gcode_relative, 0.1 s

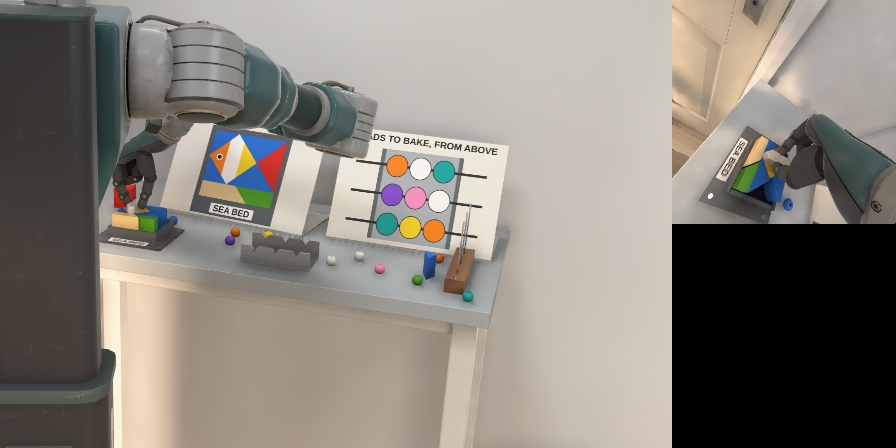R 563 -42 60, 1 -2 -100, 39 92 -1, 4, tips 16 32 124, 16 57 125, 6 45 63, -11 43 56, -22 42 51. Base. Camera -1081 -189 606, 94 -12 -33, -11 -99 6

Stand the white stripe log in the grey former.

G91 G1 X0.0 Y0.0 Z0.0 A0.0 B0.0 C0.0 S0.0
M100 (thumb) -1.0 -6.0 2.0
M100 (index) -1.0 6.0 2.0
